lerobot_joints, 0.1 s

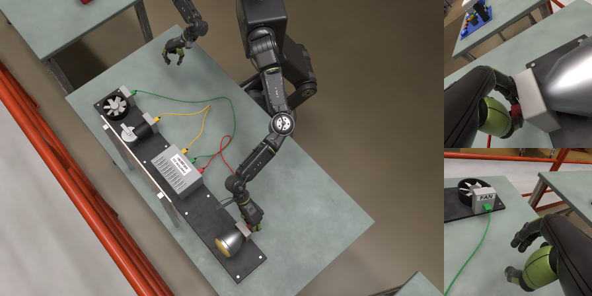R joints 80 10 -87 117 38 -106 125, 419 63 175, 16 26 -95, 93 -35 6, 30, tips 15 24 124, 23 69 125, 6 69 125, -10 40 66, -22 39 60. L joints -19 74 21 57 35 -76 98, 211 841 66, 8 14 -99, 59 -81 -7, 13, tips 7 -35 123, 24 -62 125, 6 -64 126, -10 -43 56, -22 -41 51. Torso joints 440. Base. Camera 326 1246 1787, -3 -41 -91, -99 16 -3
{"right_j1.pos": 79.9, "right_j2.pos": 9.6, "right_j3.pos": -87.2, "right_j4.pos": 117.1, "right_j5.pos": 38.2, "right_j6.pos": -105.6, "right_j7.pos": 124.7, "right_grip.pos": 31, "right_thumb_x.pos": 14.6, "right_thumb_y.pos": 24.4, "right_thumb_z.pos": 124.0, "right_index_x.pos": 23.2, "right_index_y.pos": 69.2, "right_index_z.pos": 125.2, "right_middle_x.pos": 6.4, "right_middle_y.pos": 69.2, "right_middle_z.pos": 125.5, "right_ring_x.pos": -10.1, "right_ring_y.pos": 40.0, "right_ring_z.pos": 65.8, "right_little_x.pos": -21.6, "right_little_y.pos": 38.9, "right_little_z.pos": 59.7, "left_j1.pos": -19.3, "left_j2.pos": 73.7, "left_j3.pos": 21.0, "left_j4.pos": 56.7, "left_j5.pos": 34.7, "left_j6.pos": -76.4, "left_j7.pos": 98.5, "left_grip.pos": 14, "left_thumb_x.pos": 6.8, "left_thumb_y.pos": -35.1, "left_thumb_z.pos": 122.9, "left_index_x.pos": 23.7, "left_index_y.pos": -62.1, "left_index_z.pos": 124.7, "left_middle_x.pos": 6.2, "left_middle_y.pos": -64.2, "left_middle_z.pos": 125.9, "left_ring_x.pos": -10.3, "left_ring_y.pos": -43.0, "left_ring_z.pos": 55.7, "left_little_x.pos": -21.8, "left_little_y.pos": -41.5, "left_little_z.pos": 50.5, "t1.pos": 440.0, "forward.pos": 0.0, "left.pos": 0.0, "turn_left.pos": 0.0}

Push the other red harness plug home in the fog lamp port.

{"right_j1.pos": 79.9, "right_j2.pos": 9.4, "right_j3.pos": -87.2, "right_j4.pos": 116.8, "right_j5.pos": 38.2, "right_j6.pos": -105.5, "right_j7.pos": 124.6, "right_grip.pos": 31, "right_thumb_x.pos": 14.7, "right_thumb_y.pos": 24.3, "right_thumb_z.pos": 124.0, "right_index_x.pos": 23.2, "right_index_y.pos": 69.2, "right_index_z.pos": 125.2, "right_middle_x.pos": 6.2, "right_middle_y.pos": 68.4, "right_middle_z.pos": 125.6, "right_ring_x.pos": -10.1, "right_ring_y.pos": 40.0, "right_ring_z.pos": 65.7, "right_little_x.pos": -21.4, "right_little_y.pos": 38.8, "right_little_z.pos": 59.7, "left_j1.pos": -14.0, "left_j2.pos": 74.2, "left_j3.pos": 15.7, "left_j4.pos": 54.4, "left_j5.pos": 35.1, "left_j6.pos": -75.2, "left_j7.pos": 98.1, "left_grip.pos": 0, "left_thumb_x.pos": 15.1, "left_thumb_y.pos": -62.3, "left_thumb_z.pos": 111.6, "left_index_x.pos": 21.5, "left_index_y.pos": -50.3, "left_index_z.pos": 120.4, "left_middle_x.pos": 5.3, "left_middle_y.pos": -46.3, "left_middle_z.pos": 117.8, "left_ring_x.pos": -10.5, "left_ring_y.pos": -43.3, "left_ring_z.pos": 55.3, "left_little_x.pos": -21.1, "left_little_y.pos": -40.7, "left_little_z.pos": 51.1, "t1.pos": 439.9, "forward.pos": 0.0, "left.pos": 0.0, "turn_left.pos": 0.0}
